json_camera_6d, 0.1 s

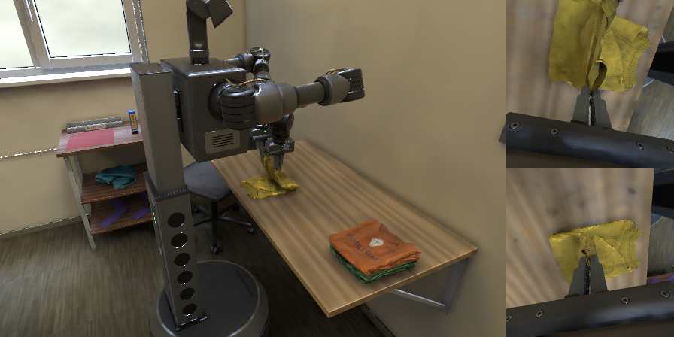R 103 -7 1314, -3 83 55, -92 19 -34, 5. L 49 -64 1425, 8 94 33, -92 20 -34, 5. Base. Camera 723, -1 -89 -45
{"right": {"position": [0.103, -0.007, 1.314], "rotation": [0.392, 0.518, -0.761, -0.920, 0.191, -0.343], "gripper": 0.005}, "left": {"position": [0.049, -0.064, 1.425], "rotation": [0.387, 0.273, -0.880, -0.919, 0.197, -0.343], "gripper": 0.005}, "base": [0.000, 0.000, 0.000]}

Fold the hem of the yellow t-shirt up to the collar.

{"right": {"position": [0.082, 0.015, 1.317], "rotation": [0.394, 0.523, -0.756, -0.919, 0.207, -0.335], "gripper": 0.006}, "left": {"position": [0.029, -0.042, 1.427], "rotation": [0.385, 0.281, -0.879, -0.918, 0.213, -0.335], "gripper": 0.004}, "base": [0.000, 0.000, 0.000]}
